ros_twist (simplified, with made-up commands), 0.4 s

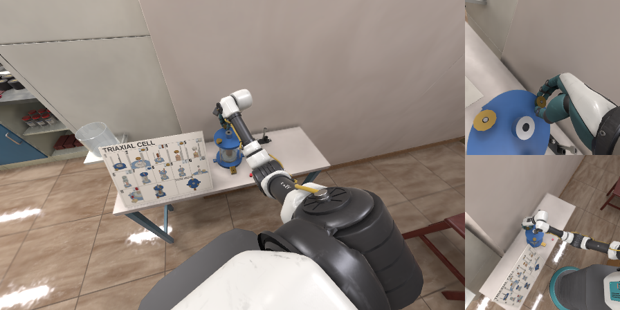R 588 -387 191, 0 0 -100, 100 -7 0, 20, tips 15 30 124, 24 64 125, 6 65 125, -10 40 63, -21 40 56. Base. Head -35 50. Camera 58 -50 714, 52 -37 -77, -58 -81 0

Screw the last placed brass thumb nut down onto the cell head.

twist: {linear: {x: 0.001, y: 0.000, z: 0.000}, angular: {x: 0.00, y: 0.02, z: -2.03}}
gripper: {position: 0.006}
thumb: {thumb_x: -0.002, thumb_y: -0.020, thumb_z: 0.007}
index: {index_x: 0.001, index_y: 0.006, index_z: 0.003}
middle: {middle_x: 0.001, middle_y: 0.008, middle_z: 0.005}
ring: {ring_x: 0.000, ring_y: 0.000, ring_z: -0.006}
little: {little_x: -0.001, little_y: -0.002, little_z: -0.003}
cmd_vel: {linear: {x: 0.000, y: 0.000}, angular: {z: 0.000}}
head: {pan: 0.00, tilt: 0.00}
